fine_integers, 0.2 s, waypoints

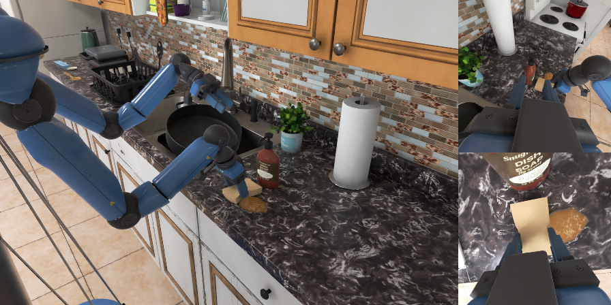R 591 -240 30, 33 1 -94, 2 -100 0, 55. L 654 -99 262, 26 -82 -51, -96 -29 -2, 37. Camera 28 -995 682, 51 72 -48, 81 -59 -3
59064,-23980,3032,-30883,-284,-5300,5515,65361,-9906,26208,18609,-13938,10787,3749

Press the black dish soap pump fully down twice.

58897,-25215,1495,-30809,-471,-5670,5400,62729,-5300,27318,18538,-13916,10786,4552
